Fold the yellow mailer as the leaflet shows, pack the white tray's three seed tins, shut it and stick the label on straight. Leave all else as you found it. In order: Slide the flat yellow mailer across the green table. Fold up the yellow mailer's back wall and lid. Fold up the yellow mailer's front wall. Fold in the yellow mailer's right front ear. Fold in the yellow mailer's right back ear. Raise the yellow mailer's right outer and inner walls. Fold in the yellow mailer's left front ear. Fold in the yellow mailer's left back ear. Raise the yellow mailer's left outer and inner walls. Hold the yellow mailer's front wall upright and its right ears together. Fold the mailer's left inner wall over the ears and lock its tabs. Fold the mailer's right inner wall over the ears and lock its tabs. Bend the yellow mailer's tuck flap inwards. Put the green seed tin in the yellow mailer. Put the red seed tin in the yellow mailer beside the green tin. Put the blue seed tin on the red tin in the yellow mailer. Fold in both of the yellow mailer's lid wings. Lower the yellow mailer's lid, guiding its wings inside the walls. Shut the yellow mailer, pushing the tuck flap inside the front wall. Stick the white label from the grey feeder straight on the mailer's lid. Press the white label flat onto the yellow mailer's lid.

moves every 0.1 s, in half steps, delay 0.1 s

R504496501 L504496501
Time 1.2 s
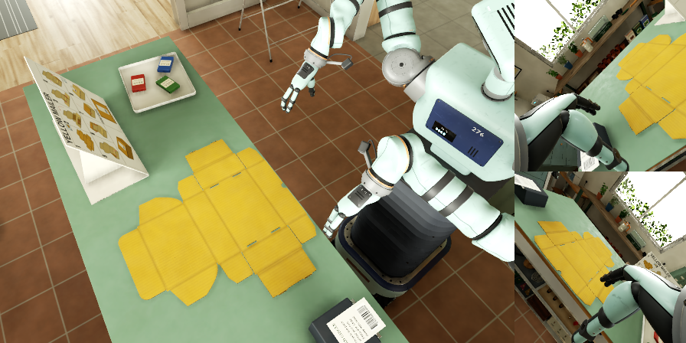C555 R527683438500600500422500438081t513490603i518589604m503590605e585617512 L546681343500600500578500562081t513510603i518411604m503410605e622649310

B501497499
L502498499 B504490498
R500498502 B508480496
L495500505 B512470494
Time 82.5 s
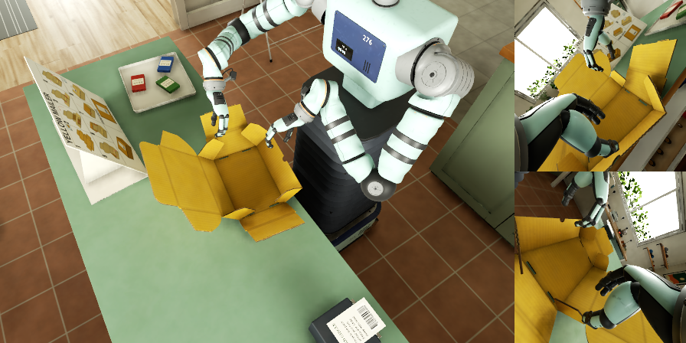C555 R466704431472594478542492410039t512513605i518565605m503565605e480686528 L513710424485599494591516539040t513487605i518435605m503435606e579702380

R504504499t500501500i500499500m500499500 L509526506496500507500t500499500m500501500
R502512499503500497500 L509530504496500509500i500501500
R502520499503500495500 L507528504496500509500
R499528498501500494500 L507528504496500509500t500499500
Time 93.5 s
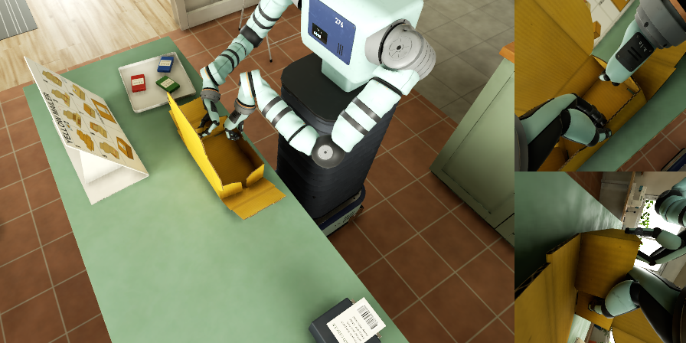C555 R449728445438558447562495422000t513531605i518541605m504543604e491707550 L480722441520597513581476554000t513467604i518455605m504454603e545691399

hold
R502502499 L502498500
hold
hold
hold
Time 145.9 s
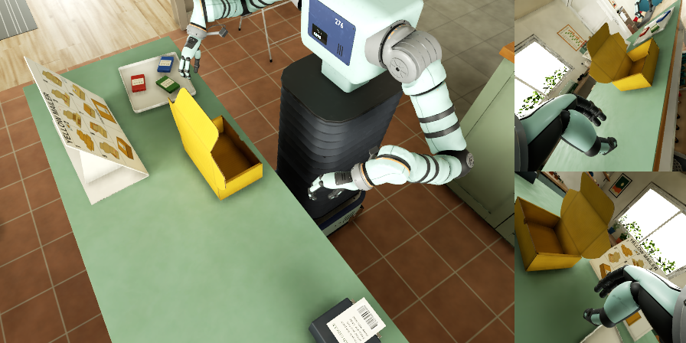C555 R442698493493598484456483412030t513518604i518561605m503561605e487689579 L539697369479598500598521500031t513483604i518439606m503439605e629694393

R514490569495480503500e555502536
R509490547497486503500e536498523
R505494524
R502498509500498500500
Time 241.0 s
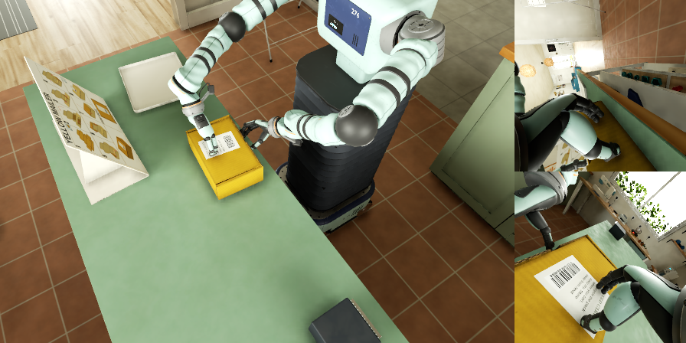C555 R461716425500600499547499412048t512509604i517570606m504570605e475672513 L488728438431566469539497408049t513491604i517430605m504430605e553647384

R538506521
R540506522
R540506524i501500500
R540506524i501500499m500501501
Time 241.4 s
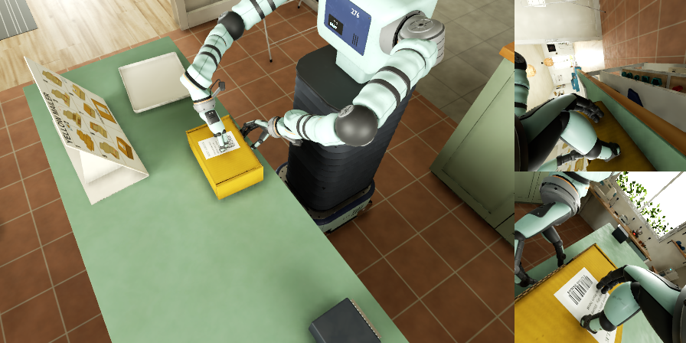C555 R469716430499600499547499412049t512509604i517570606m504570605e474675520 L488728438431566469539497408049t513491604i517430605m504430605e553647384

R538506521t502501501
R534504521t501501501i500498500m500498501
R514492510t500501500i500493500m500492500
R494482499t500499499i500488500m500488500
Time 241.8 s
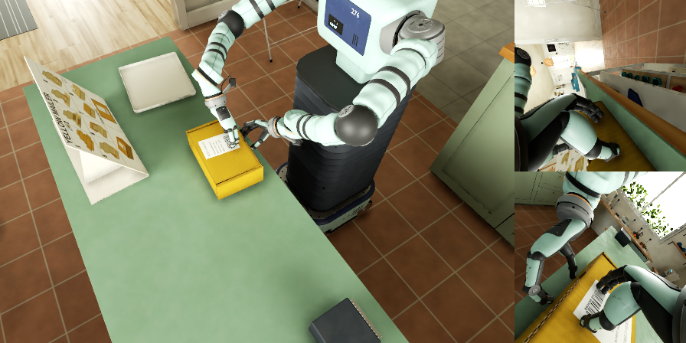C555 R476716433499600499547499412047t513509605i518569605m503569605e474677525 L488728438431566469539497408049t513491604i517430605m504430605e553647384

R480480489t500499500i500488500m500488500
R473484485i500489500m500488500
R469488482t500505500i499500500m501500500
R465492481t501512499i499499499m500500499
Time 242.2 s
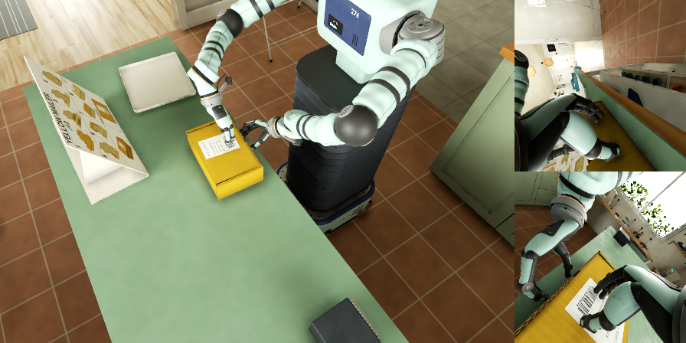C555 R470713431500600500548500412034t513508605i518555605m503555605e473673520 L488728438431566469539497408049t513491604i517430605m504430605e553647384

R463494483t500504500i500496500m500497500
R465496481t500506500i500496500m500495500
R469498484t500508500
R472500487t500506500m500499500
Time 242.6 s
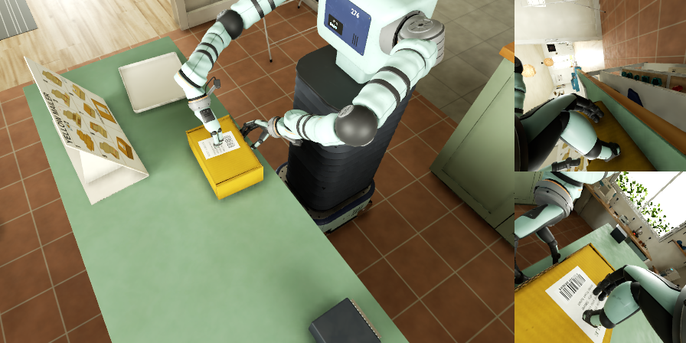C555 R462713426500600500548500412024t513516605i518553605m503552605e475670513 L488728438431566469539497408049t513491604i517430605m504430605e553647384

R478504489t500507499i500496499m500498499
R483506492t500502500i500499500m500499500
R491510496t500505500i500499500
R500512500i500500501
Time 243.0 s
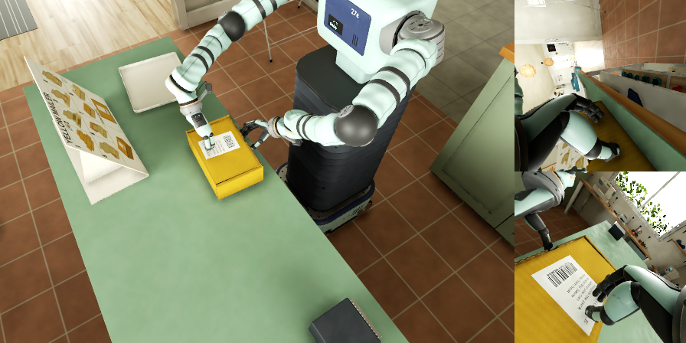C555 R457715424500600500548500412015t513523604i518551605m503551605e476668508 L488728438431566469539497408049t513491604i517430605m504430605e553647384

R517508508t500503500i500501500
R531506518t500505499i500497500m500498500
R536506521t503510497i500493498m500497499
R538506521t503512496i500491497m500496498
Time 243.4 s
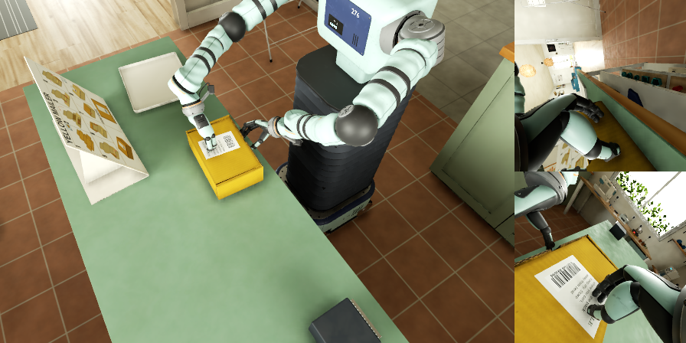C555 R461716425499600500547500412010t511527604i518550605m503550605e475672513 L488728438431566469539497408049t513491604i517430605m504430605e553647384

R538504523t502510497
R540502522m500499500
R538500521
R538500521t501502500i500499500m500501501
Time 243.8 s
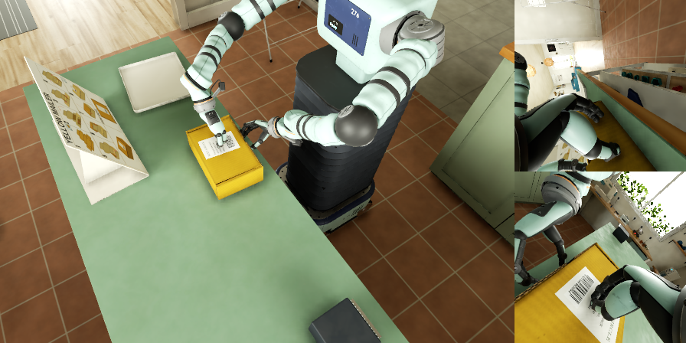C555 R469717430499600499547500412000t513536601i518544603m503546603e474675520 L488728438431566469539497408049t513491604i517430605m504430605e553647384

R538500521t500499500i500501500m500502501
R536500521t500497501i500502501m500503501
R523500514t500496501i500503501
Rt500493503i500506502m500505502
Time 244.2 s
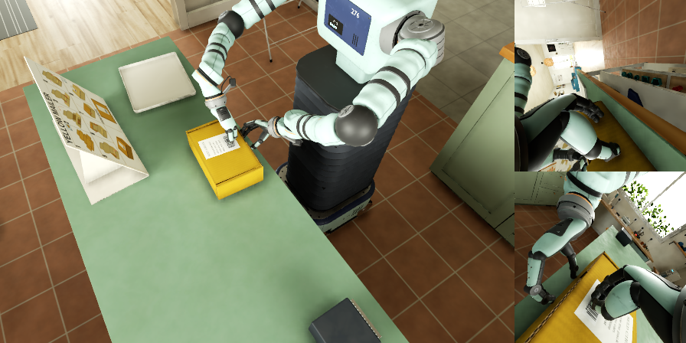C555 R476717434499600499547500412000t513534602i518545603m503547603e474678525 L488728438431566469539497408049t513491604i517430605m504430605e553647384

Ri500507502m500505502
Rt500493502i500507502m500505502
Rt500493502i500505502m500504502
Rt500493502
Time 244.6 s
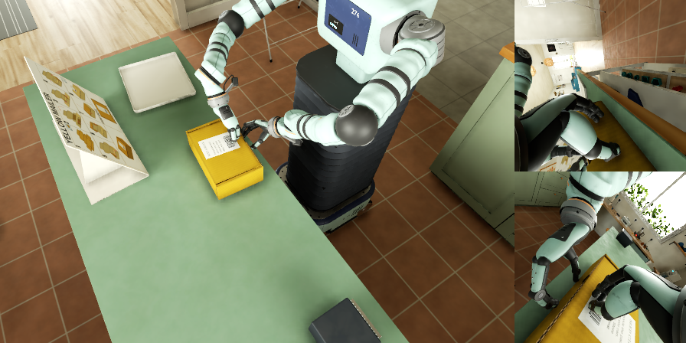C555 R477716434500600500547500412007t513531604i518550605m504551605e474677525 L488728438431566469539497408049t513491604i517430605m504430605e553647384

R502498500t500494502
Rt500495501
Ri500502500
Ri500501500
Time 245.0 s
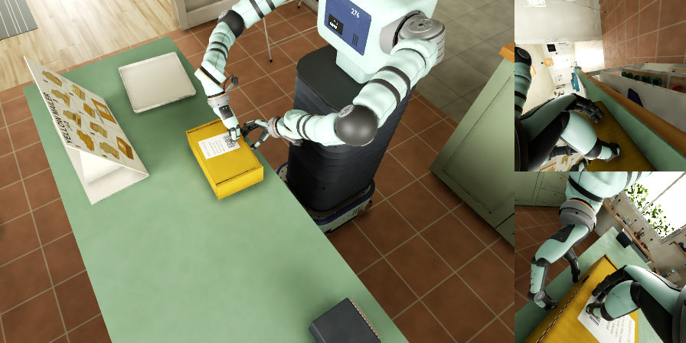C555 R477716434500600500548500412014t513526605i518553606m504552606e474677525 L488728438431566469539497408049t513491604i517430605m504430605e553647384

hold
R499502504t499499500i500498499
R497506503m500500501
R496510501t499500500
Ri500499500
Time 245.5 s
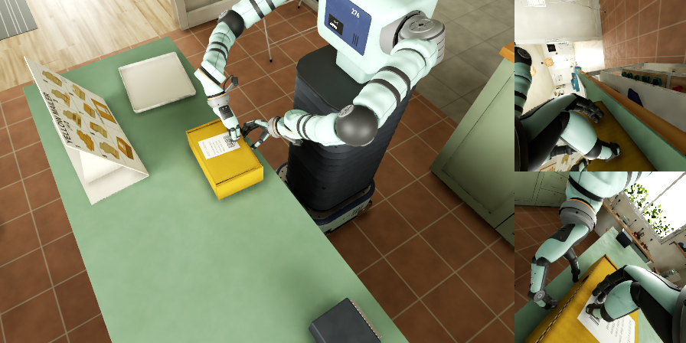C555 R477716434500600499548499412014t513525605i518552605m504552606e474677525 L488728438431565469539497408049t513491604i517430605m504430605e553647384

Rt499501500
Rm499500500
Rt498502500
R497504503 L501498502
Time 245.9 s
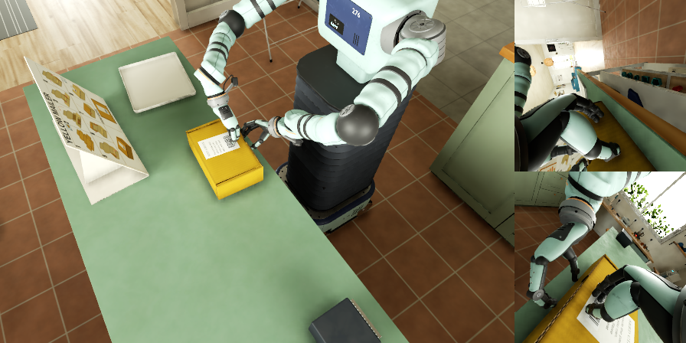C555 R476716434500600499548500412013t514526605i518551605m503551605e474677524 L488728438431565469539497408049t513491604i517430605m504430605e553647384

R500490502t497502499 L507498504
R497474503t497497499i500504500m500504500 L514494503
R493462513t500493500i500508500m501507500 L525488498
R488460524 L538480489
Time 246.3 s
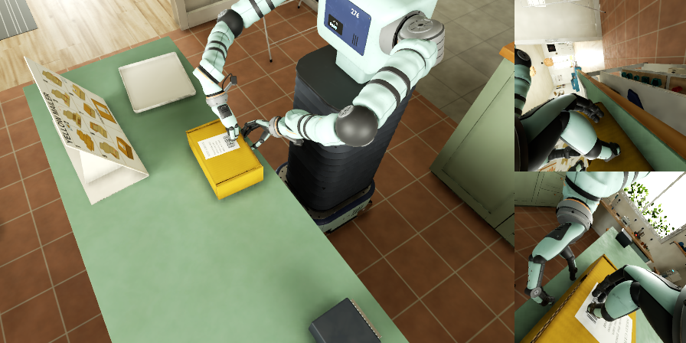C555 R475713434500600500547500412014t511526604i518553605m503553606e472675526 L490728438431566469539497408049t513491604i517430605m504430605e554646383

R479462538t501495500 L552470473
R469464550 L561464461500502500500
R462468557500502498500 L563460451503502497500
R460470556499504498500t500497500i500502500m500502500 L559456444506498493500t500499500
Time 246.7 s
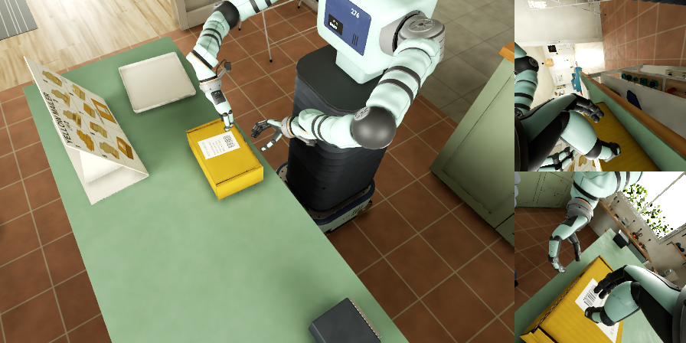C555 R469705443500600499547500412026t512520604i518559605m504559606e469671535 L501722432431566470538498408049t513491604i517430605m504430605e567638375

R464474555498508500500t500492500i500508500m500508500 L546456439512494484500t500495500i500503500m500502500e584446469
R467478554496512499500t500491500i500508500m500509500 L532458436520490476500t500498500e577442479
R467482552495514497500 L520458433525486471500t500495500i500503500e562436490
R467484550495516497500i500503500 L513458429529484466500t500501500i500501500e547436501
